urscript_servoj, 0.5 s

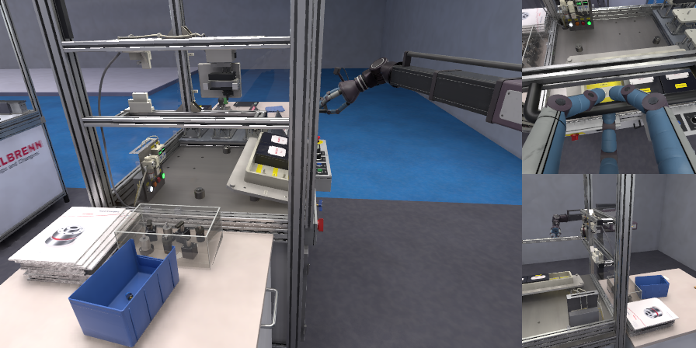R joints 70 179 182 52 -67 47, 530 -780 362, 82 -12 -56, -40 -82 -41, 11, tips 0 -15 146, 13 1 145, -11 7 145. Torso joints 820. Camera 609 503 669, 12 -90 -43, -99 -12 -3
servoj([1.2154, 0.179, 0.182, 0.9093, -1.1618, 0.8202])
rq_move(235)
set_thumb([0.000, -0.015, 0.146])
set_index([0.013, 0.001, 0.145])
set_middle([-0.011, 0.007, 0.145])
set_torso([0.820])

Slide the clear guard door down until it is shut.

servoj([1.2147, 0.179, 0.183, 0.8878, -1.1669, 0.8271])
rq_move(242)
set_thumb([0.000, -0.012, 0.145])
set_index([0.009, 0.005, 0.145])
set_middle([-0.011, 0.006, 0.145])
set_torso([0.762])
